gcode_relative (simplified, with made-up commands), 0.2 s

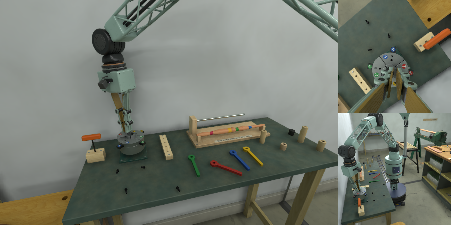R 763 -557 995, -4 4 -100, 71 -70 -6, 9. Base. Camera 699 93 1325, -17 -90 -40, -98 21 -4

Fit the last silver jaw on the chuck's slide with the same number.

G91 G1 X0.2 Y-0.1 Z-7.7 A0.0 B0.0 C0.0 S0.0
